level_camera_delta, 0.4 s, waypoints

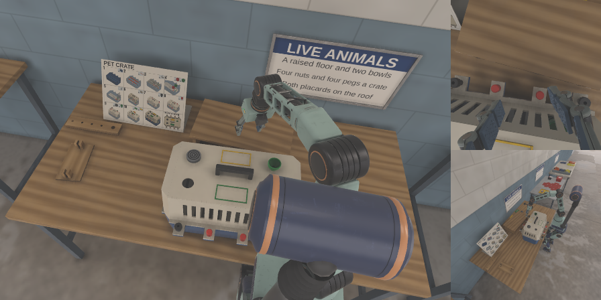R 135 863 723, -7 97 23, 96 0 27, 70. Base. Camera 1192, 4 81 58, 100 -5 0

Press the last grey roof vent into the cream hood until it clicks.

R605548550499526499500 B500500500
